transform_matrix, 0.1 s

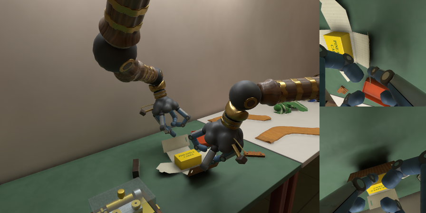R 452 120 85, 31 22 -92, 60 71 37, 11, tips 0 4 177, 35 0 132, 0 34 132, -34 0 132. L 698 205 85, -24 -24 -94, 39 86 -32, 12, tips 0 -3 177, 34 0 132, 0 -35 133, -34 0 132. Base. Camera -136 342 496, 95 -9 -31, -11 -99 -5
right matrix: -0.738 0.597 0.315 0.452 0.668 0.711 0.219 0.120 -0.093 0.372 -0.924 0.085; gripper: 0.011; thumb: 0.000 0.004 0.177; index: 0.035 0.000 0.132; middle: 0.000 0.034 0.132; ring: -0.034 0.000 0.132
left matrix: -0.886 0.394 -0.244 0.698 0.449 0.860 -0.241 0.205 0.115 -0.323 -0.939 0.085; gripper: 0.012; thumb: 0.000 -0.003 0.177; index: 0.034 0.000 0.132; middle: 0.000 -0.035 0.133; ring: -0.034 0.000 0.132
base: 0.000 0.000 0.000

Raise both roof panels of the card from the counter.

right matrix: -0.733 0.579 0.357 0.467 0.669 0.706 0.231 0.126 -0.118 0.408 -0.905 0.100; gripper: 0.010; middle: 0.000 0.034 0.133
left matrix: -0.873 0.364 -0.325 0.684 0.454 0.851 -0.266 0.200 0.180 -0.379 -0.908 0.100
